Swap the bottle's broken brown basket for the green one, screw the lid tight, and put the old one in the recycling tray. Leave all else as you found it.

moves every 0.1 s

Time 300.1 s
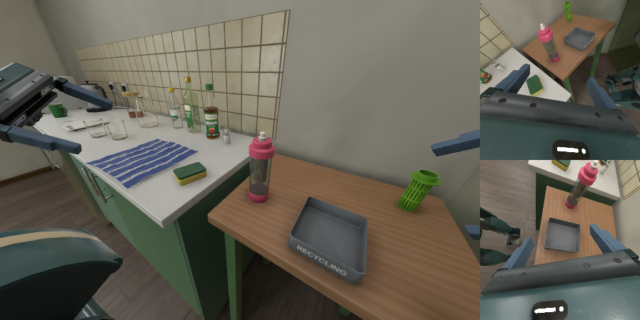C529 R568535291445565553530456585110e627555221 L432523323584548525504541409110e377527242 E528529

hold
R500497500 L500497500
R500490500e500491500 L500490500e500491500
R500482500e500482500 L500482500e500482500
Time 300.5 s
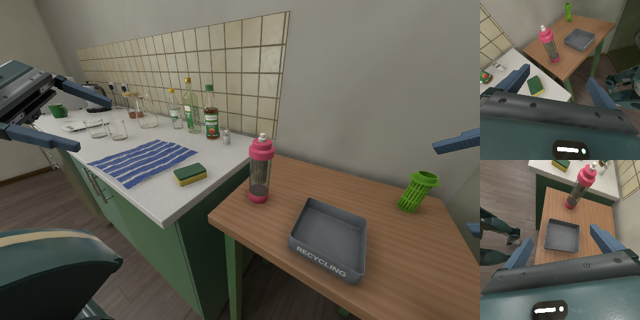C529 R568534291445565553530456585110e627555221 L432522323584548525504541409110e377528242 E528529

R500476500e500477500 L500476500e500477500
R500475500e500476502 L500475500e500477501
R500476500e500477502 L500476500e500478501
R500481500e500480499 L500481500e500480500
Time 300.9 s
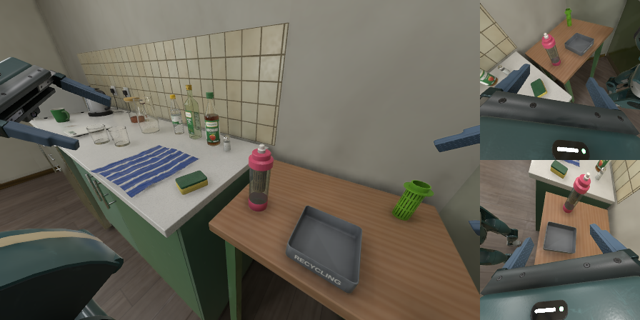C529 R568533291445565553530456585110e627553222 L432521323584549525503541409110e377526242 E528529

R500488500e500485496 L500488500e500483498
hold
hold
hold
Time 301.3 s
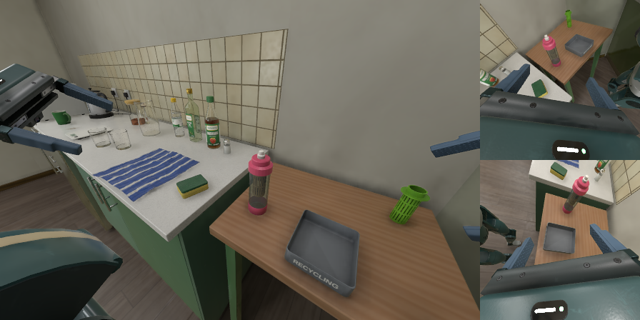C529 R568535291445565553530456585110e627555221 L432524323584548525503541409110e377527242 E528529

hold
hold
B500501503
B501503514
B503505531
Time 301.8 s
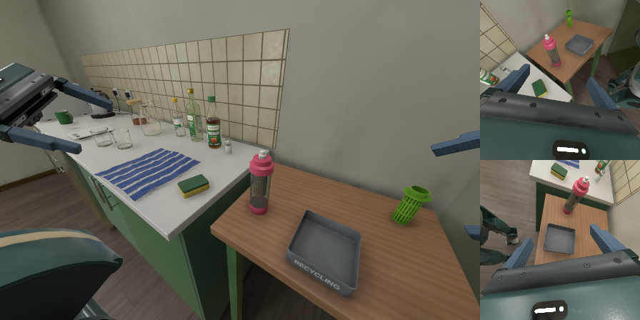C529 R568535291445565553530456585110e627555222 L432523323584549525503541409110e376527241 E528529

B504508548
B505511560
B506513567
B506513569
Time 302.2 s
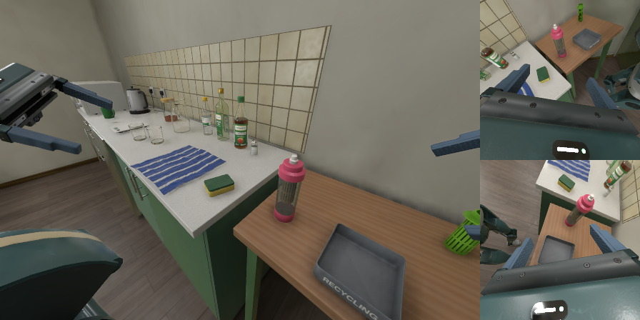C529 R568535291445565553530456585110e627555225 L432523323584549525504541409110e376527239 E528529

B505512565
B504510557
B504508544
B503505528
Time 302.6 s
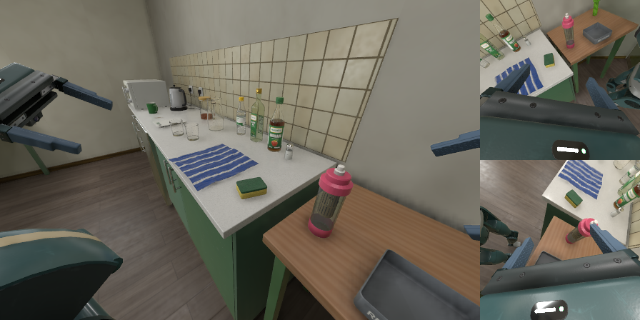C529 R568535291445565553530456585110e628555221 L432523323584548525504541409110e377527242 E528529

B501502511
hold
hold
hold
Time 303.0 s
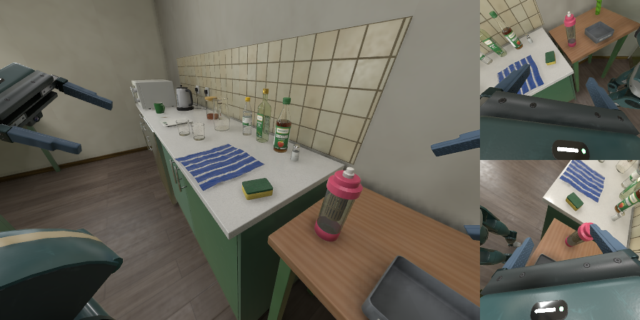C529 R568535291445565553530456585110e627555221 L432523323584548525504541409110e377527242 E528529

hold
hold
hold
hold
E490502
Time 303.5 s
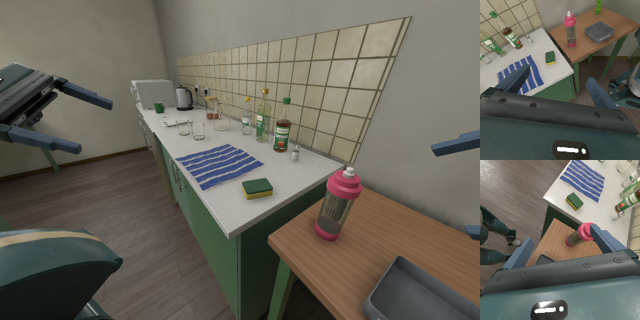C529 R568535291445565553530456585110e627555221 L432523323584548525504541409110e377527242 E527529

E466508
E432516
E399524
E376530
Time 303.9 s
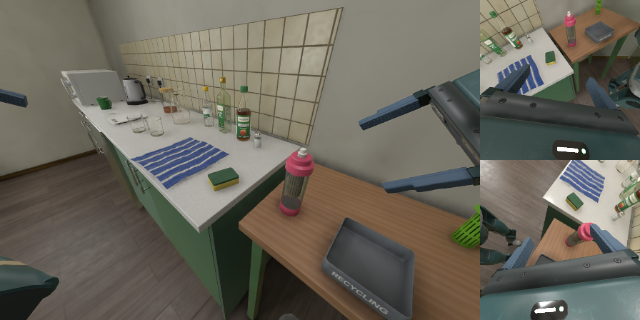C533 R546533308432565535504456590110e624553258 L407522300573548548529541414110e378526207 E511533

E368532
E376530
E400524
E436515
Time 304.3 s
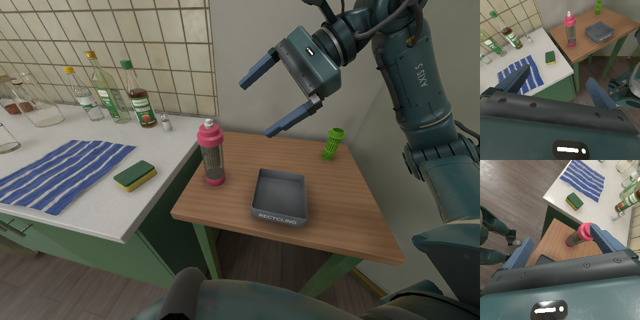C540 R501530322424565498461456581110e593550315 L383519248541548577567541438110e402523152 E482540

hold
hold
hold
hold
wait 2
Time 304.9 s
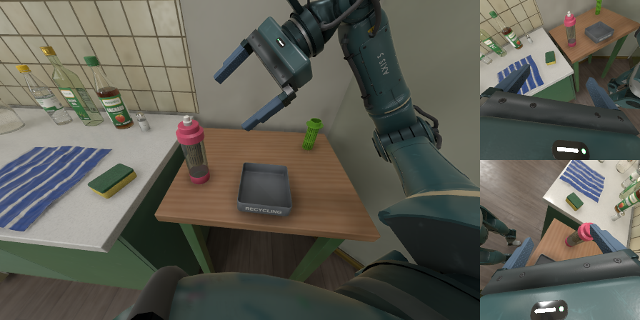C541 R494530322424565493455456578110e587550322 L382519240536548580571541443110e408522145 E478541

R498500503499503499500 L494501507500500499500
R495500506498506498500 L487501516500500498500
R490500509496509496500 L478502528501500496500
R487501513494512494500 L474504537501499495500
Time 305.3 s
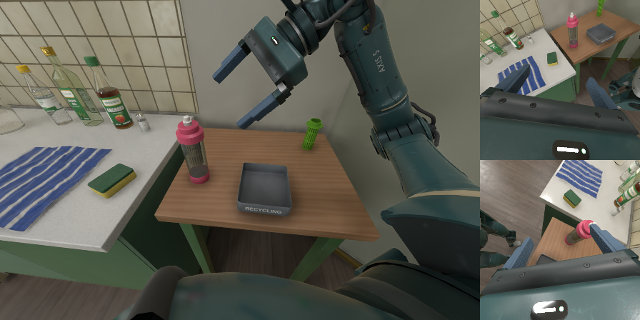C541 R493530324425566496459459581110e584548323 L378519244537548580572540443110e401522149 E478541

R486501515494515493500 L477508545501499494500
R485501515494516493500 L485511550501499494500
R486500515493516493500 L501515550502499495500
R486500515493516493500 L516519546502499495500
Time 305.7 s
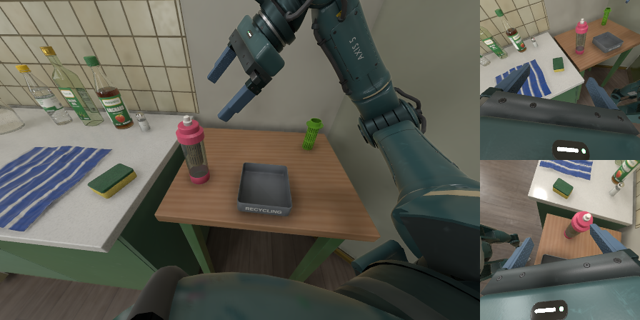C541 R486530330433574505476472593110e577542327 L371523266540543581576534444110e387523161 E478541

R486500515494516493500 L529521540502499494500
R486501515494516493500 L537523535501500494500
R486501514493516493500 L541523531501500494500
R486502514493517493500 L543523528502499494500
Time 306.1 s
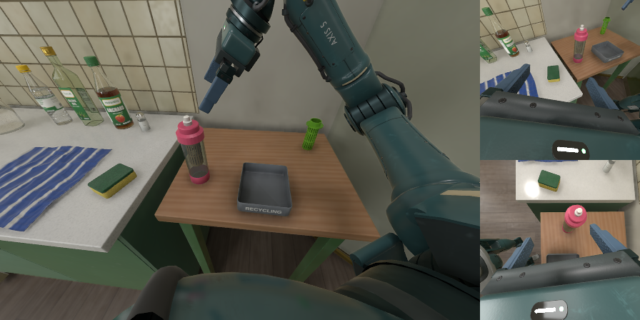C541 R480531337444582512496483599110e567536329 L385533282543538582579528445110e383525166 E478541

R486502514494517493500 L544524526502499494500
R486502514494516493500 L544524526501500494500
R486503514494516493500e480482500 L544525526501500494500
R487504514494516493500e483479498 L542525526501499495500
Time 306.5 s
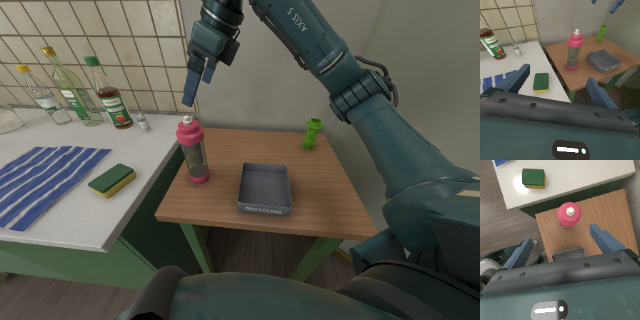C541 R474532343456589516519492598110e557529330 L403543293546532583582522446110e378528173 E478541

R489503513494514494500e483483498 L538523524501499495500
R490503511495512495500e483487498 L533520522501500495500
R490504509496511495500e485487497 L529519521501500496500
R491505508496511496500e487487497 L525517519501500496500
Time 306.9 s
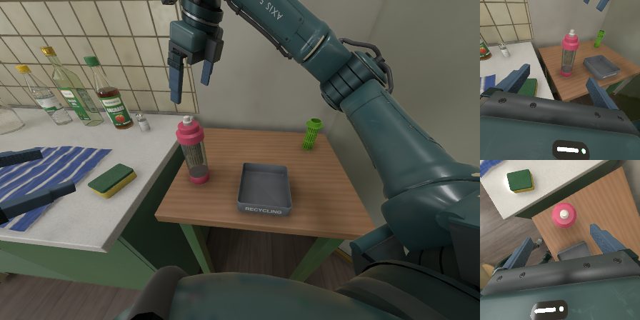C541 R470533348467593516537497593110e550522329 L417552303548528583583517447110e371537185 E478541

R492504507496510496500e487490497 L522515517501500496500e493546527
R493504507496509496500e486493497 L521515518501499497500
R492507509495511495500e483492496 L525521523501499496500
R490509510495514494500e479488494 L530525529501500495500
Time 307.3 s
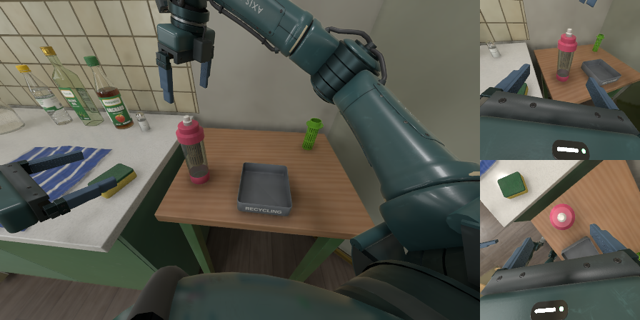C541 R466536351476596514550501586110e544518328 L427559311549524584584513448110e369557198 E478541

R489511511494516493500e476490493 L532529533501500494500
R490513509494516493500 L531530535501499495500
R492516508494516493500 L530531535501499495500
R494519506493516493500 L529532535501499495500
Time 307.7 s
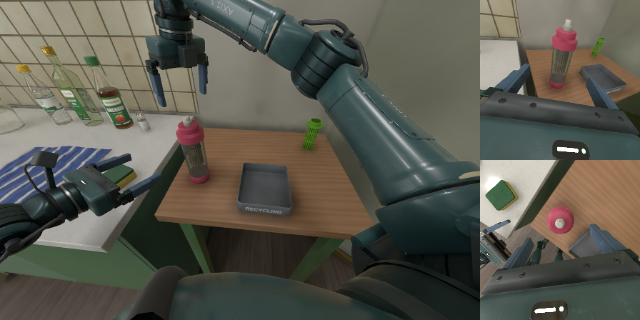C541 R462541355489599509569501572110e533516325 L440571326550518585585507448110e378581216 E478541

R496519504493515494500 L526533533501499495500
R498518502494514494500 L524532531501499495500
R500514501496511495500e489500496 L518526524501500496500
R500510500497508497500e494497497 L511519516501500497500
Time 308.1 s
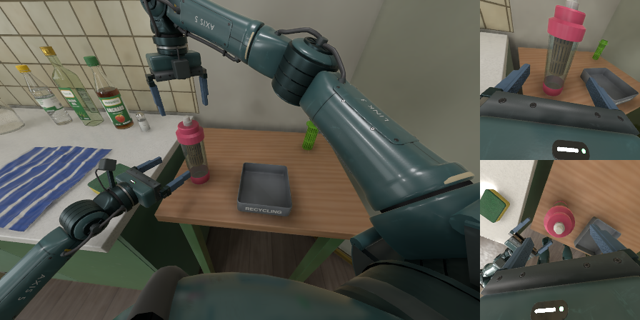C541 R461549356499600501582501557110e525517323 L451584338551513585586501448110e390594226 E478541

R500504500499504499500 L504511508
hold
hold
R500500500 L500499500
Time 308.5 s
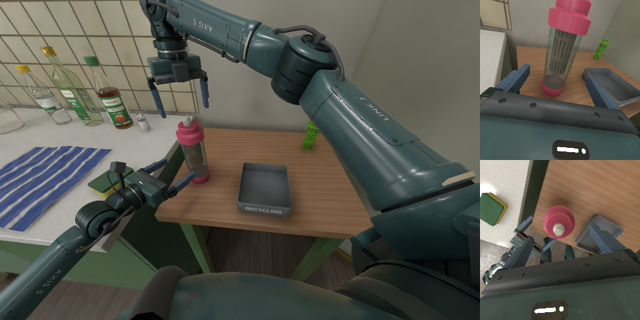C541 R461550356500600500584500554110e525517323 L452587341551512585586500449110e391595228 E478541

R500500500500501500500
R500500500500519500500 L503500506
R500500500500541500500 L507502513
R500500500500554500500 L512503523
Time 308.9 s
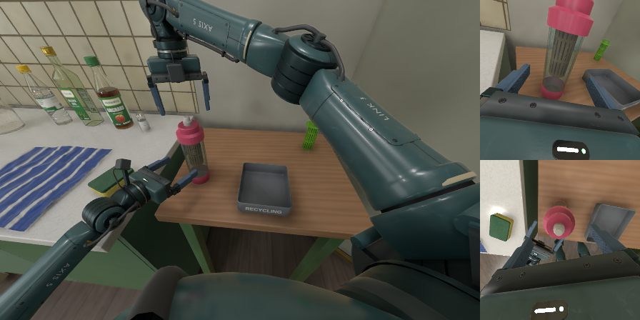C541 R461550356500600500598500518110e525517323 L454587344551512585586500449110e393596230 E478541

R500500500500557500500 L516504531500500500481
R500500500500557500500 L518504532
R500500500500558500500 L516504529
R500500500500558501500 L513503523
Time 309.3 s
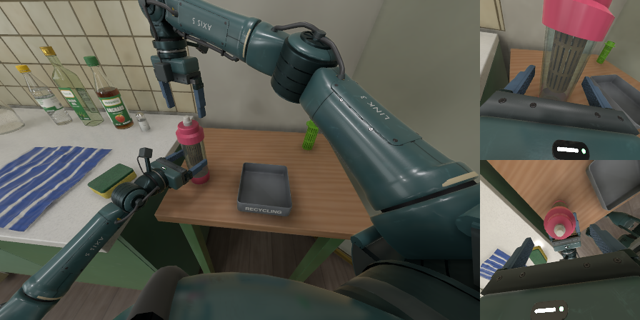C541 R461550356500600500579500439110e525516322 L461589357551512585586500449091e400597242 E478541

R500500500500558501500 L510502517500499500474
R500500500500557500500 L506501510e505498509
R500500499500556500500 Le500497504
R499506499500540500500
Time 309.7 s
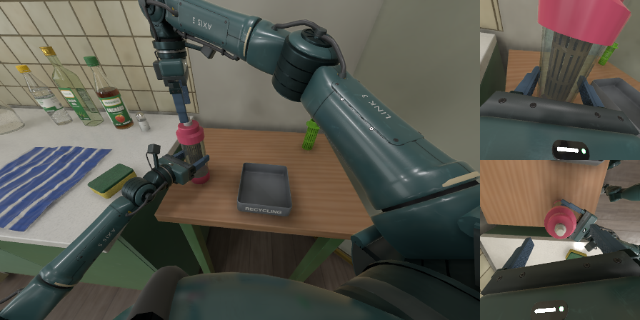C541 R461550356500600500511500401110e525515322 L463589361550512586586500449072e403596247 E478541

R499513499500520500489
R499522499500508500500 L500500500500500500493
R499529499500504500500
R500532499500503500500 L500500500500500500504
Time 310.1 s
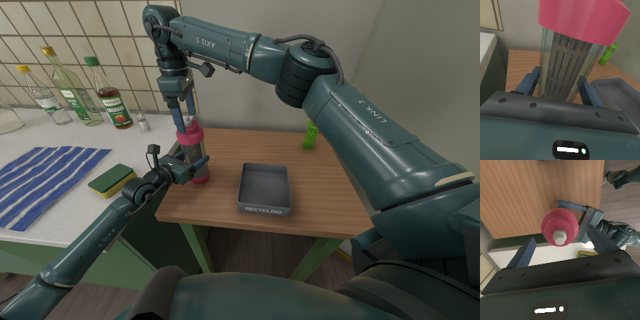C541 R460560355500600500499500400099e527519324 L463589361550512586586500449072e403597247 E478541

R500531499
R500526500
R500520501
R500511500
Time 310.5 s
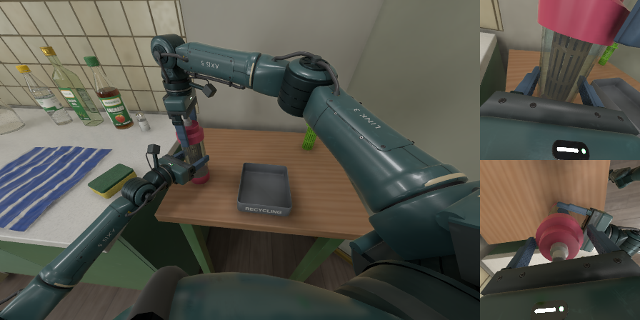C541 R460570355500600500498500400099e529524326 L463589361550512586586500449072e403597247 E478541

hold
hold
R500499500500500500478
hold
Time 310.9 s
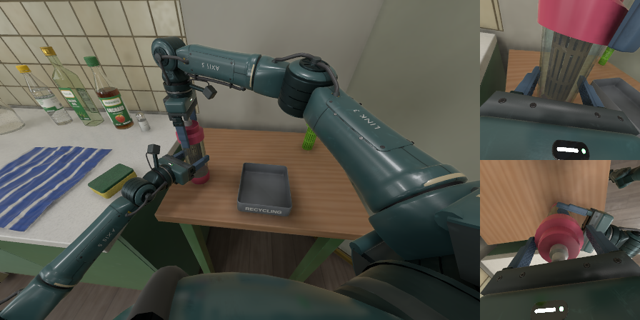C541 R460571355500600500498500400095e529525327 L463589361550512586586500449072e403597247 E478541

hold
hold
hold
hold
R500500499499498500494
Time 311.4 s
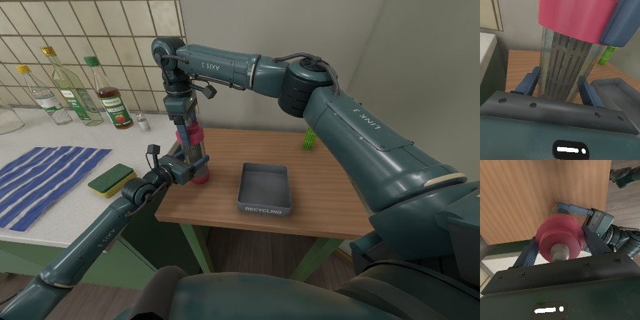C541 R460570355500600500498500400081e529525327 L463589361550512586586500449072e403597247 E478541

R500500499499482500500
R500500499499461500500
R500500499499449500500
R500500499499446499500
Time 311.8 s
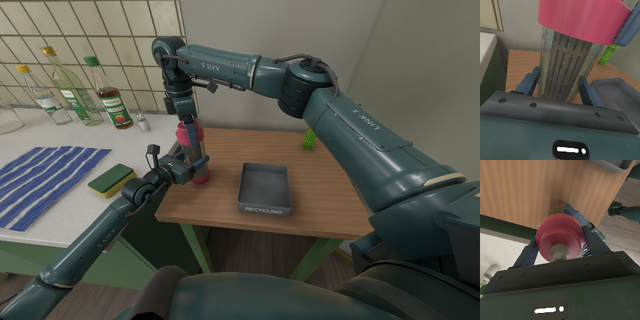C541 R460570355500600500542500409081e529525327 L463589361550512586586500449072e403597247 E478541

R500500499499445499500
R500500499499445499500
R500500499499445499500
R501500499499445499500
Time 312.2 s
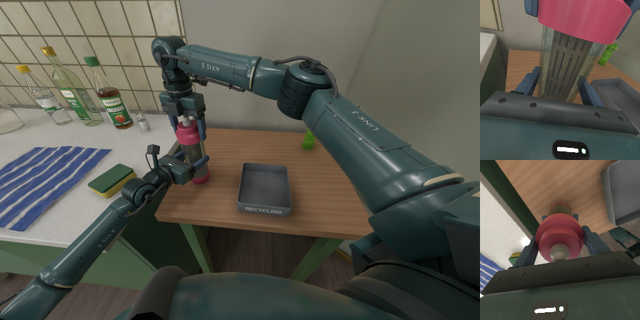C541 R460570356500600500597500475081e529526327 L463589360550512586586500449072e403597247 E478541

R501500499499445499500
R501500499499445499500
R501500499500445499500
R501500499500446499500
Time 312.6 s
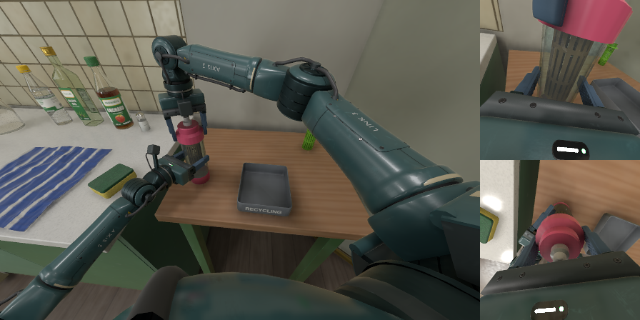C541 R460570355499600500586501551081e529527327 L463589360550511586586500449072e403597247 E478541

R501500499500446498500
R501500500500445498500
R501500500500445498500
R501500500500445499500
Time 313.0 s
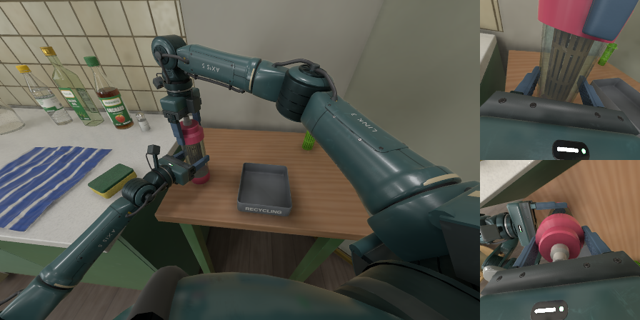C541 R460570355499600500525500597081e529527327 L463589360550511586586500449072e403597247 E478541

R501500500500446499500
R501500500500446499500
R500500500500446499500
R500500500500446499500
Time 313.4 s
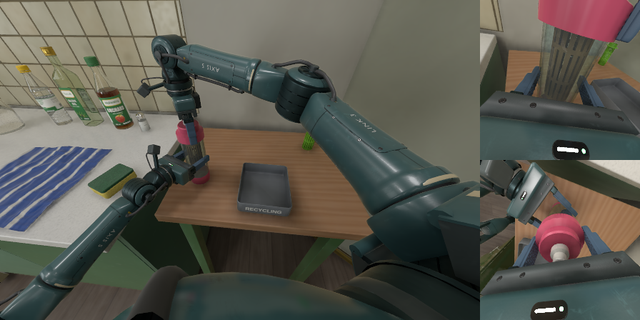C541 R460570355500600499449501586081e529528327 L463589361550511586586500449072e403597247 E478541

R500499500501446499500
R501499500500446500500
R501499500500446500500
R501498500500446500500
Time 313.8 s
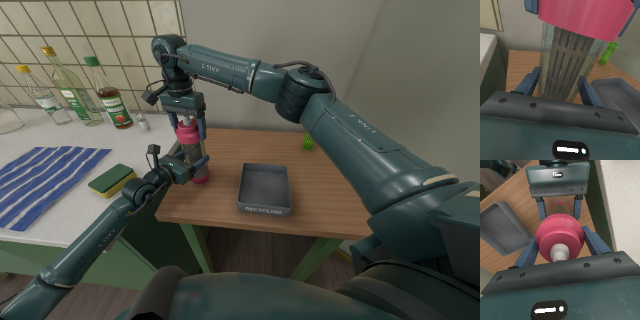C541 R460569355500600499403500525081e529528327 L463589361550512586586500449072e403597247 E478541

R500498500500446499500
R500498500500446500500
R500498500500446500500
R500497500500447500500
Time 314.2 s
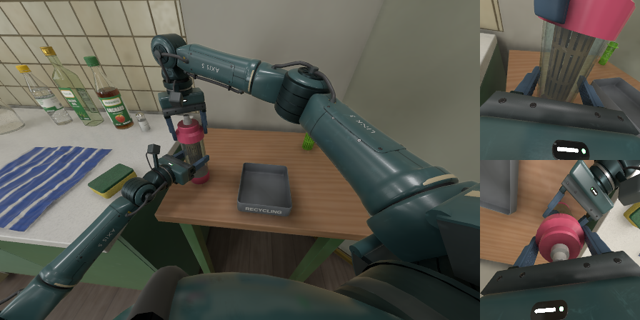C541 R460569355500600500414500449081e529529327 L463589361550512586586500449072e403597247 E478541

R500497499500463500500
R500498499500484500500
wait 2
R500500500500500500500
hold
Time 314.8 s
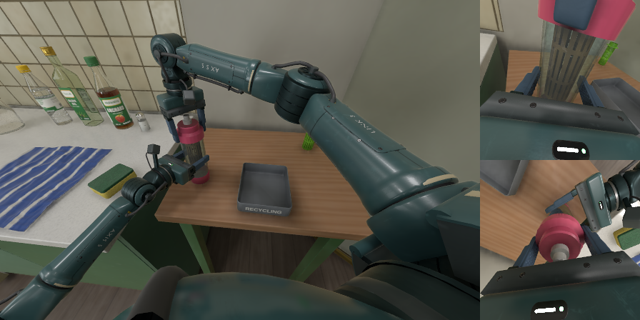C541 R460569355500600500428500430081e529529327 L463589361550512586586500449072e403597247 E478541

hold
hold
R500500500
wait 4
R500500500500500500511
hold
hold
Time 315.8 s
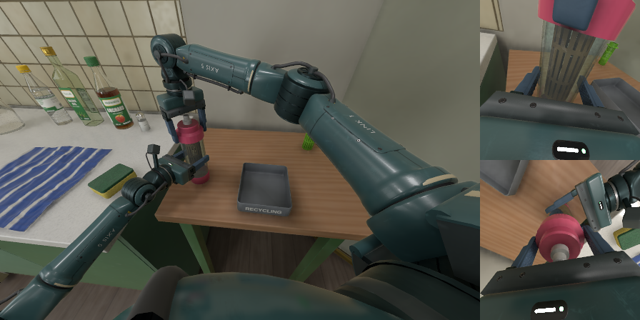C541 R460569355500600500428500430087e528529327 L463589361550512586586500449072e403596247 E478541

hold
R500499500500511500500
R500498500500532500500
R500498500500549500500
